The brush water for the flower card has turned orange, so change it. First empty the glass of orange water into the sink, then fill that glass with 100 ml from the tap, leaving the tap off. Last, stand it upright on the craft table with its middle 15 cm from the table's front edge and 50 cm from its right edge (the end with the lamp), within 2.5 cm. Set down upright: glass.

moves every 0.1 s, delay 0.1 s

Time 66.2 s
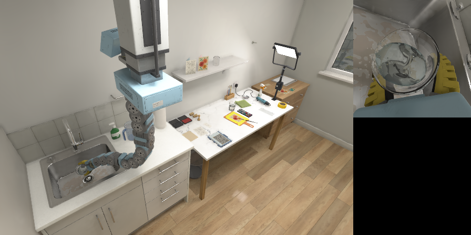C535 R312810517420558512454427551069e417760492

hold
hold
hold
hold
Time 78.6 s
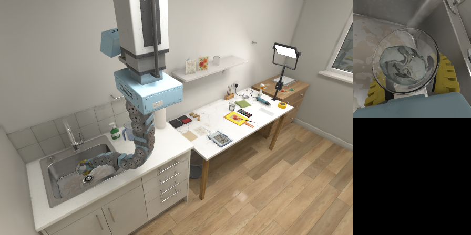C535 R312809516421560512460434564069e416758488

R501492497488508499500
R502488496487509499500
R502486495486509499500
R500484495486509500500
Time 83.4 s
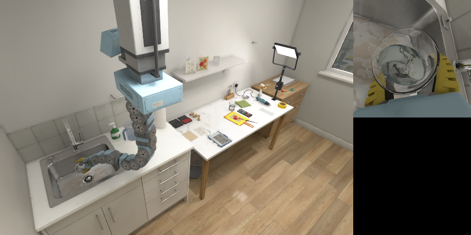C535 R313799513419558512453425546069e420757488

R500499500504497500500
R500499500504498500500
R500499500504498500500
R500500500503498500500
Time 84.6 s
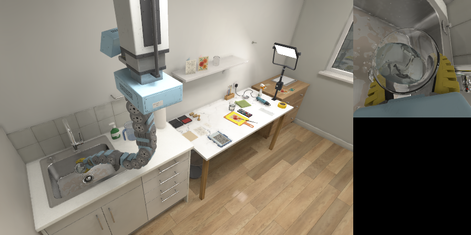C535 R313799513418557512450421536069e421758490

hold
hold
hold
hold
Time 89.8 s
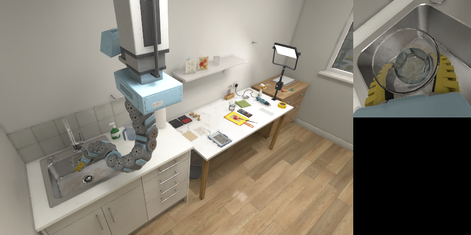C535 R321777497429569487483500599070e408732464

R513486467500488500500
R508493477500491501500
R504497488
R501499497499499500500
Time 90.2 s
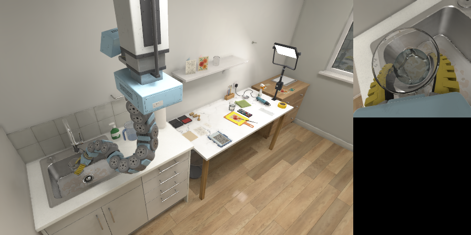C535 R326772484432569476467500594070e412731460

R500499501
R500498501500500500500
hold
R500499500
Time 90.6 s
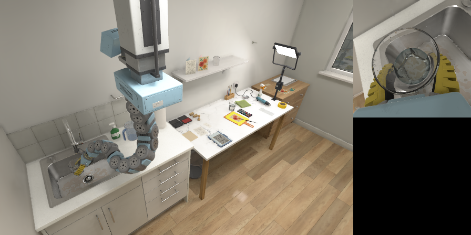C535 R326772484432569476467500594069e412731461

B500497500
B500492500
B500487500
B500482500
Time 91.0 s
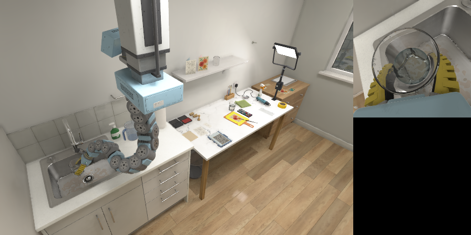C535 R327772485432569476467500594069e414731462

B500476500
B500471500
B500466500
B501461500
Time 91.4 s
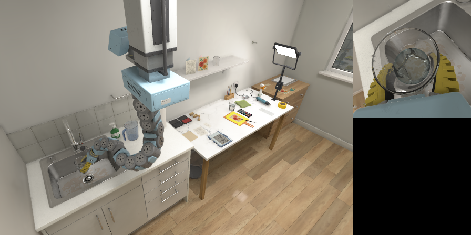C535 R337772491432569476467500594069e424731470

B501457500
B500453500
B500449500
B501445500
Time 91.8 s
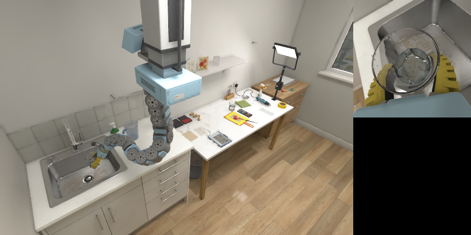C535 R353772503432569476467500594069e441731482

B501442500
B501439500
B501436500
B500433500
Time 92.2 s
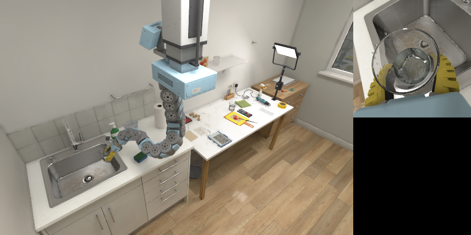C535 R374772519432569476467500594069e463731498

B500432500
B501430501
B501429501
B501428500
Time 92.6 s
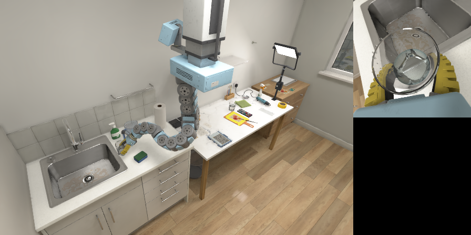C535 R399772537432569476467500594069e488731516

B501428500
B501427500
B501427500
B500428500
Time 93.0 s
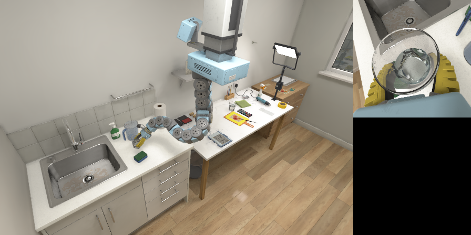C535 R425772556432569476467500594069e514731536

B500430500
B501431500
B501433500
B501436500
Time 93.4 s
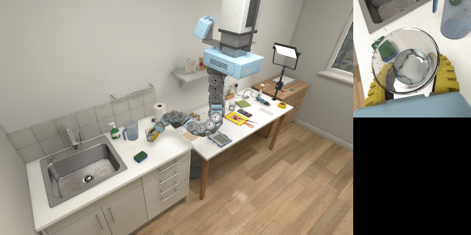C535 R450772575432569476467500594069e539731554

B501439500
B500441500
B500444500
B501448501
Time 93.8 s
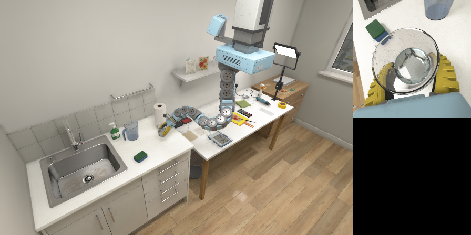C535 R472772591432569476467500594069e561731569

B501453501
B500457500
B500461500
B500466500
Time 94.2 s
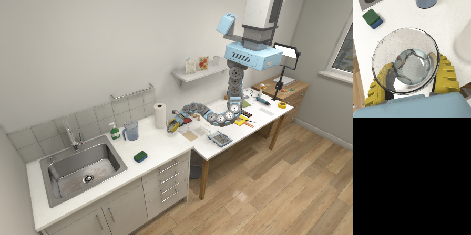C535 R489772603432569476467500594069e577731581

B500471500
B501476500
B501481500
B500486500
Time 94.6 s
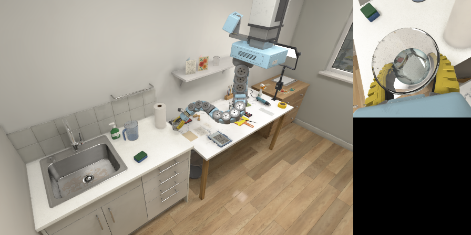C535 R499772610432569476467500594069e585731588

B499491500
hold
B501497500
B501493500
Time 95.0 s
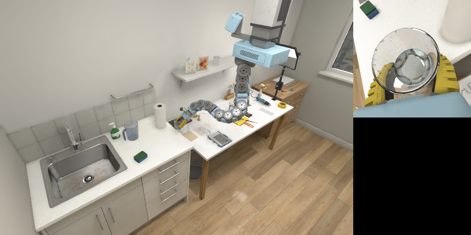C535 R501772612432569476467500594069e588731589

B500487500
B500482500
B500476500
B500471500
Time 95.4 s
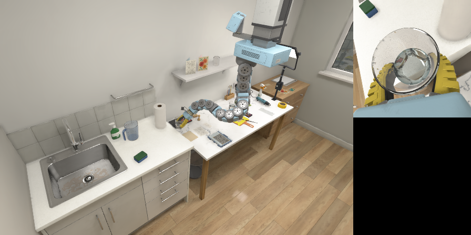C535 R506772616432569476467500594069e594731594

B500467500
B500462500
B501458500
B501454500
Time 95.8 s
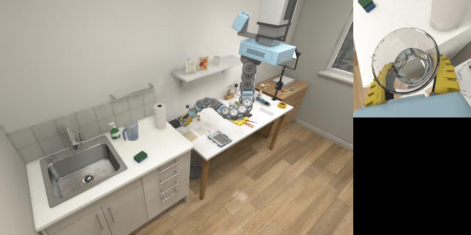C535 R519772625432569476467500594069e607731603

B500450500
B500446500
B500442500
B501439501
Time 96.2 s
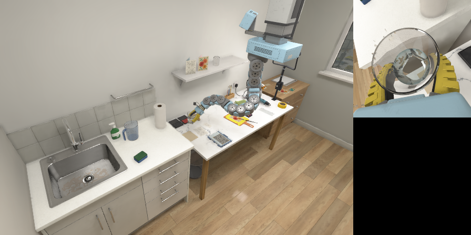C535 R537772638432569476467500594069e626731617

B501437501
B500434500
B500432500
B501430500
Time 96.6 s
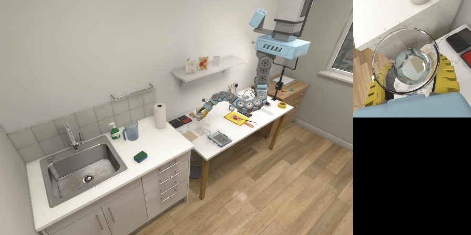C535 R561772655432569476467500594069e650731635

B501429500
B500428500
B500428500
B501428501
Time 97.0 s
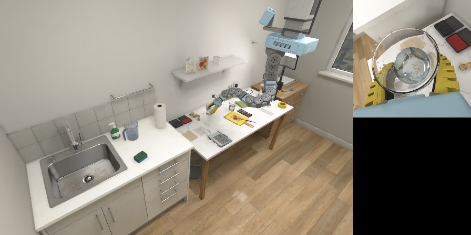C535 R586772674432569476466500594069e676731654

B501428501
B500428500
B500429500
B500430500
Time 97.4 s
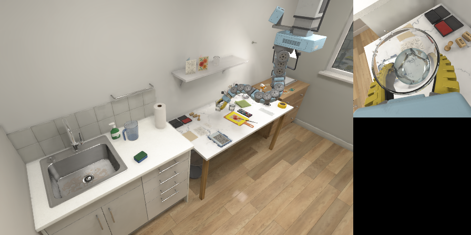C535 R612772693432569475466500594069e702731672

B500432500
B501434500
B501437500
B500439500
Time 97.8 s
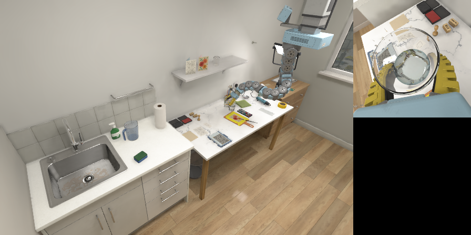C535 R637772711432569476466500594069e725731690

B500442501
B500445501
B500450500
B501454500
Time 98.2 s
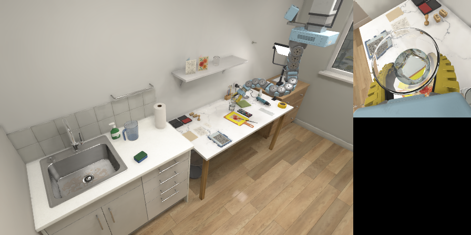C535 R657772725432569475466500594069e745731704

B501458500
B500461500
B499466500
B500471500
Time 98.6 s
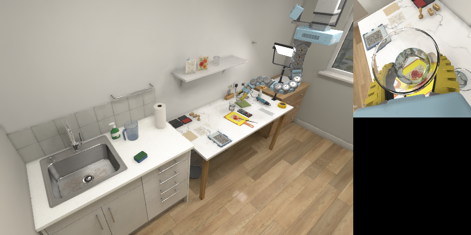C535 R672772736432569475466500594069e760731715

B501476500
B500482500
B500487500
R499499500 B500492500
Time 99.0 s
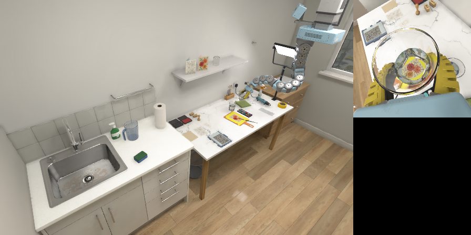C535 R680772742432569475466500594069e766731720

hold
hold
hold
hold
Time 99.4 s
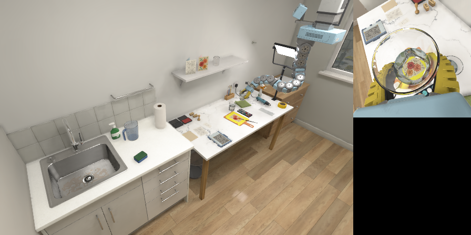C535 R681772743432569475466500594069e767731720

hold
hold
hold
hold
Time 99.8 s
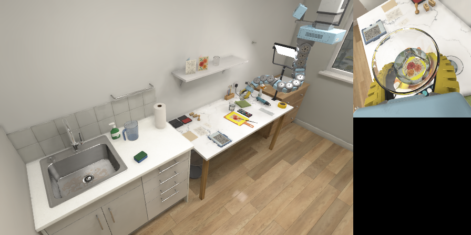C535 R681772743432569475466500594069e767731720

R508505501500502500500
R517512501500504500500
R529521501500506500500
R536527502500508500500
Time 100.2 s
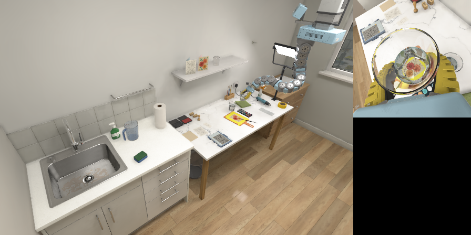C535 R686776743431569478470501595069e774732718

R541531503501509500500
R542532502501509500500e540509487
R542532502500509499500e540508488
R543532503500509499500e537509489
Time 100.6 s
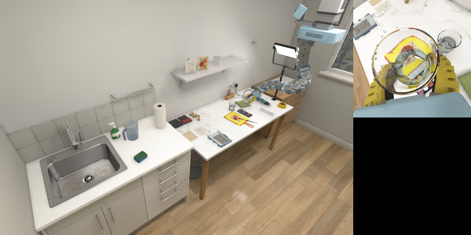C535 R704790745428569488483500599069e792736712

R542531503500509500500e536509488
R543531503500510500500e536510488
R543530503501510499500e537511490
R544530502500509499500e540512492
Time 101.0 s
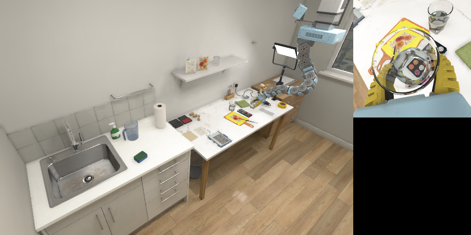C535 R723804746427569498498500600069e809741707

R545527503500510499500e542512496
R544526502500510499500
R535527502501507500500
R524528502501505499500
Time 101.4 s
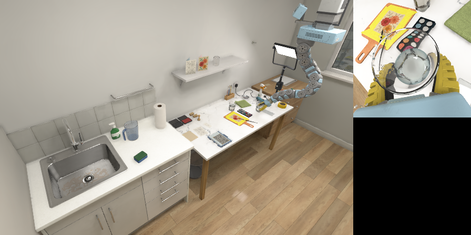C535 R742816747428569508512501599069e829747708

R513524502500503499500
R504519499
R500509500
R499502500
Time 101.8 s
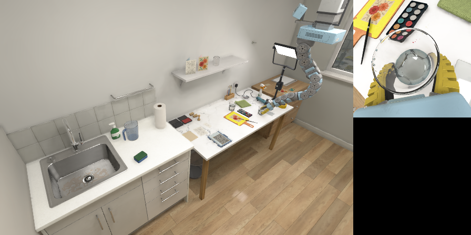C535 R747827748428569511516500599069e833751713

hold
hold
hold
R500500500
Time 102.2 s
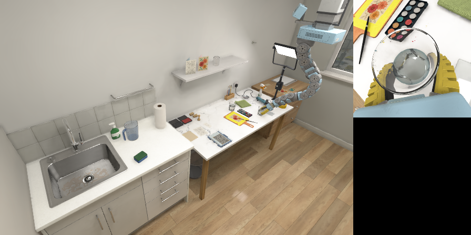C535 R747827748429569511516500599069e833751712

R500502500
R500503500
R500504500
R500504500
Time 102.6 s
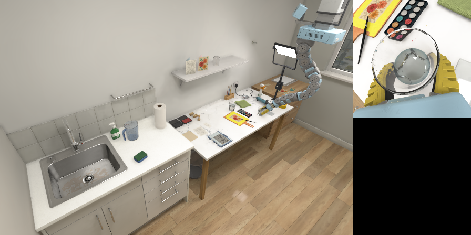C535 R747828748429569511516500599069e833752714

R500499500
R501499499
hold
hold
